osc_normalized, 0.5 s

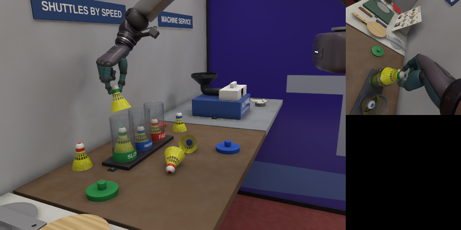R 707 61 1040, 7 -2 -100, 31 95 0, 11, tips 15 28 125, 15 65 126, 6 43 69, -10 41 62, -21 40 56. Base. Camera 229 798 1172, 35 -90 -25, -93 -36 -4

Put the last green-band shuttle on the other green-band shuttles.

[0.012, -0.008, -0.117, 0.000, 0.001, -0.014, 1.00, 0.000, 0.000, 0.000, 0.000, 0.000, 0.000, 0.000, 0.000, 0.000, 0.000, 0.000, 0.000, 0.000, 0.000, 0.000, 0.000, 0.000, 0.000]
